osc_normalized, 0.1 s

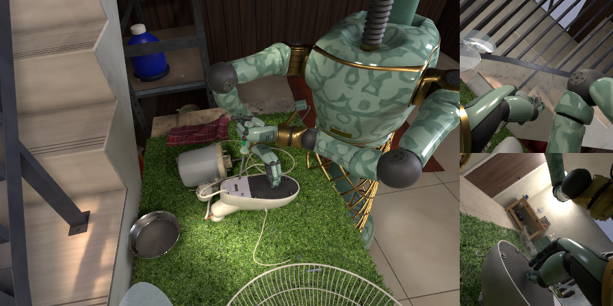R 287 -112 101, 36 36 -86, 37 79 48, 6, tips 13 31 103, 18 50 105, 4 50 105. L 295 -225 298, -18 -98 10, -98 18 -5, 0, tips 30 -57 88, 15 -31 53, 4 -31 51. Camera 730 144 740, -52 -48 -71, -60 79 -10

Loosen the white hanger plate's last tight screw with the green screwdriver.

[0.000, 0.000, 0.000, 0.000, 0.000, 0.000, 0.35, 0.000, 0.000, 0.000, 0.000, 0.000, 0.000, 0.000, 0.000, 0.000, -0.033, 0.018, -0.003, 0.016, -0.022, -0.161, 1.00, 0.000, 0.000, 0.000, 0.000, 0.000, 0.000, 0.000, 0.000, 0.000]
